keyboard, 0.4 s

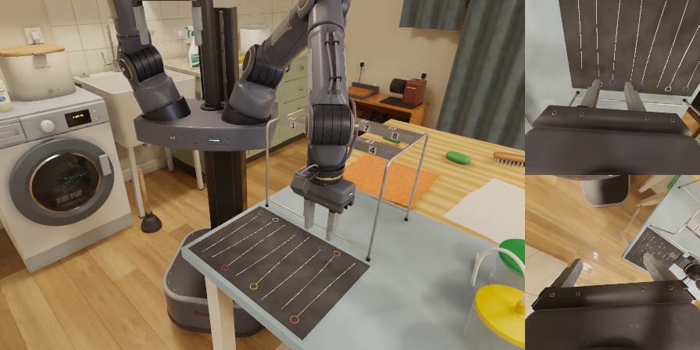R -198 86 764, 0 100 0, 99 0 -14, 110. L 117 425 539, 1 100 0, -72 1 70, 43. Camera 497, 0 49 87, 100 0 0

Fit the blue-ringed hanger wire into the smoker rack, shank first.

L> d12 f36 w14 q1 x21
